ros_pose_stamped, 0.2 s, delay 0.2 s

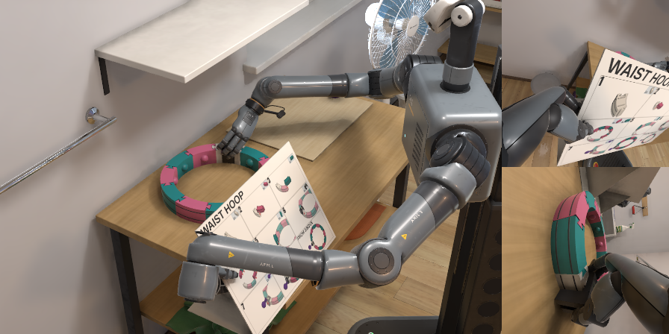R 599 -389 45, 62 -10 -78, 17 99 1, 59, tips 15 9 124, 27 84 124, 6 85 124, -15 78 121. L 578 302 149, -67 -55 -50, -74 44 51, 0, tips 17 -39 124, 24 -52 126, 6 -53 124, -13 -54 121. Camera 510 1410 1205, 1 -82 -57, -100 0 -2
right_pose: {position: {x: 0.5993, y: -0.3885, z: 0.0446}, orientation: {x: 0.082, y: 0.940, z: -0.023, w: 0.330}}
right_gripper: {position: 0.0589}
right_thumb: {thumb_x: 0.0151, thumb_y: 0.0089, thumb_z: 0.1236}
right_index: {index_x: 0.0270, index_y: 0.0840, index_z: 0.1244}
right_middle: {middle_x: 0.0056, middle_y: 0.0847, middle_z: 0.1242}
right_ring: {ring_x: -0.0154, ring_y: 0.0784, ring_z: 0.1210}
left_pose: {position: {x: 0.5784, y: 0.3023, z: 0.1491}, orientation: {x: 0.530, y: -0.685, z: 0.017, w: 0.500}}
left_gripper: {position: 0.0000}
left_thumb: {thumb_x: 0.0171, thumb_y: -0.0394, thumb_z: 0.1238}
left_index: {index_x: 0.0239, index_y: -0.0524, index_z: 0.1255}
left_middle: {middle_x: 0.0056, middle_y: -0.0533, middle_z: 0.1242}
left_ring: {ring_x: -0.0132, ring_y: -0.0540, ring_z: 0.1210}

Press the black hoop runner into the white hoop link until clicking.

right_pose: {position: {x: 0.6008, y: -0.3895, z: 0.0421}, orientation: {x: 0.082, y: 0.941, z: -0.023, w: 0.326}}
right_gripper: {position: 0.0444}
right_thumb: {thumb_x: 0.0191, thumb_y: 0.0430, thumb_z: 0.1176}
right_index: {index_x: 0.0250, index_y: 0.0638, index_z: 0.1218}
right_middle: {middle_x: 0.0056, middle_y: 0.0720, middle_z: 0.1224}
right_ring: {ring_x: -0.0156, ring_y: 0.0785, ring_z: 0.1209}
left_pose: {position: {x: 0.5805, y: 0.3011, z: 0.1487}, orientation: {x: 0.530, y: -0.684, z: 0.015, w: 0.500}}
left_thumb: {thumb_x: 0.0242, thumb_y: -0.0714, thumb_z: 0.1078}
left_index: {index_x: 0.0219, index_y: -0.0320, index_z: 0.1164}
left_middle: {middle_x: 0.0056, middle_y: -0.0453, middle_z: 0.1202}
left_ring: {ring_x: -0.0142, ring_y: -0.0509, ring_z: 0.1197}
